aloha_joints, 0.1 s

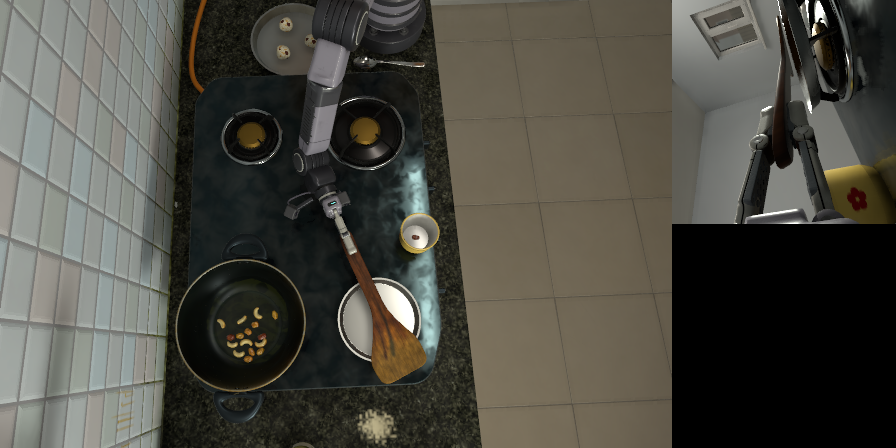R joints -21 74 77 129 66 -66, 560 368 163, 40 91 -8, -6 -6 -100, 6. Camera 734 486 1083, -20 -18 -96, -68 74 0
[-0.371, 1.294, 1.346, 2.259, 1.154, -1.160, 0.07]

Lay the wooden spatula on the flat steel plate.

[-0.369, 1.313, 1.331, 2.261, 1.159, -1.164, 0.00]
